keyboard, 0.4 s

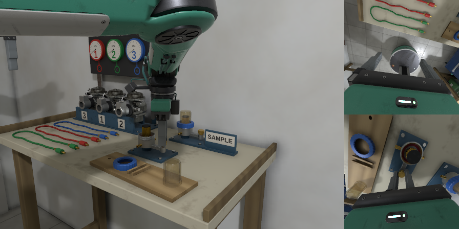R -25 246 704, 0 100 -1, 8 1 100, 18. L -455 42 723, 0 100 -1, 85 -1 -53, 110. Camera 296, 0 24 97, 100 0 0

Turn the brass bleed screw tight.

R> d1 e49 x18
